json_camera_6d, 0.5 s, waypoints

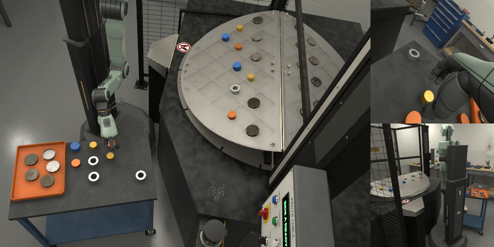R -379 91 1682, -6 60 79, 26 78 -57, 64, tips 20 14 149, 31 98 150, 8 98 150, -13 48 80. Base. Camera 2292, 9 -58 -81
{"arm": {"position": [-0.379, 0.091, 1.682], "rotation": [0.962, -0.177, 0.206, 0.265, 0.777, -0.571], "gripper": 0.064, "thumb": [0.020, 0.014, 0.149], "index": [0.031, 0.098, 0.150], "middle": [0.008, 0.098, 0.150], "ring": [-0.013, 0.048, 0.080]}, "base": [0.000, 0.000, 0.000]}

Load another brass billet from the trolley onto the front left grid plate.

{"arm": {"position": [-0.503, 0.085, 1.713], "rotation": [0.996, 0.043, 0.084, 0.013, 0.816, -0.578], "gripper": 0.064, "thumb": [0.020, 0.016, 0.149], "index": [0.030, 0.098, 0.150], "middle": [0.008, 0.097, 0.150], "ring": [-0.013, 0.048, 0.079]}, "base": [0.000, 0.000, 0.000]}
